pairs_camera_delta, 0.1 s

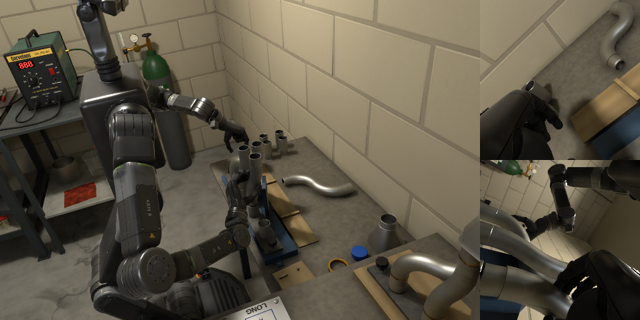R 40 72 1171, 68 -48 55, -71 -61 35, 32, tips 16 22 124, 20 68 125, 5 70 125, -12 70 121, -27 66 109. L -7 -49 1482, 14 83 54, -96 24 -13, 26, tips 15 -18 124, 15 -75 125, 6 -43 75, -10 -40 66, -21 -39 60. Base. Camera 876, -13 -83 -53

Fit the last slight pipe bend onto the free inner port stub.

R: position x=+0 y=+5 z=+2 rotation rx=-0.3 ry=+0.1 rz=-0.2 grip=-15 thumb thumb_x=-1 thumb_y=+31 thumb_z=-11 index index_x=-1 index_y=-17 index_z=-5 middle middle_x=-1 middle_y=-9 middle_z=-3 ring ring_x=+0 ring_y=-3 ring_z=-1 little little_x=-1 little_y=+0 little_z=+0 | L: rotation rx=+0.0 ry=+0.0 rz=+0.0 grip=-1 thumb thumb_x=+0 thumb_y=+0 thumb_z=+0 index index_x=+0 index_y=+0 index_z=+0 middle middle_x=+0 middle_y=+0 middle_z=+0 ring ring_x=+0 ring_y=+0 ring_z=+0 little little_x=+0 little_y=+0 little_z=+0 | base forward=+0 left=+0 turn_left=+0.0
